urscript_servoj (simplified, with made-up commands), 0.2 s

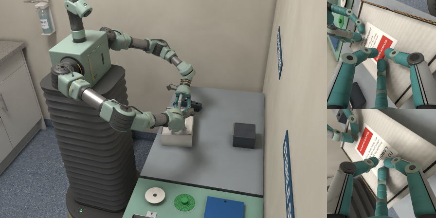R joints 78 23 -108 79 -63 46 -84, 510 28 97, -12 69 -72, 14 -70 -70, 12, tips 0 -15 147, 11 7 146, -11 8 146. L joints 53 49 -71 91 130 -62 8, 488 140 105, 1 -77 -64, -87 31 -39, 14, tips 0 15 147, 13 -8 147, -13 -7 147. Torso joints 438. Base. Camera 906 -1306 1191, -27 77 -58, 95 31 -4
right: servoj([1.3643, 0.4082, -1.8768, 1.3745, -1.1031, 0.8060, -1.4586])
right: rq_move(233)
right: set_thumb([0.000, -0.015, 0.147])
right: set_index([0.011, 0.007, 0.146])
right: set_middle([-0.011, 0.008, 0.146])
left: servoj([0.9336, 0.8574, -1.2466, 1.5908, 2.2631, -1.0813, 0.1353])
left: rq_move(229)
left: set_thumb([0.000, 0.015, 0.147])
left: set_index([0.013, -0.008, 0.147])
left: set_middle([-0.013, -0.007, 0.147])
set_torso([0.438])
set_base([0.000, 0.000, 0.0000])

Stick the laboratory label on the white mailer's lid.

right: servoj([1.3910, 0.4253, -1.8834, 1.4021, -1.1063, 0.8217, -1.4382])
right: rq_move(141)
right: set_thumb([0.000, -0.032, 0.147])
right: set_index([0.035, 0.036, 0.147])
right: set_middle([-0.037, 0.024, 0.148])
left: servoj([0.9619, 0.9076, -1.2446, 1.6214, 2.2927, -1.1216, 0.1593])
left: rq_move(172)
left: set_thumb([0.000, 0.032, 0.147])
left: set_index([0.028, -0.016, 0.147])
left: set_middle([-0.028, -0.016, 0.147])
set_base([0.000, 0.000, -0.0003])
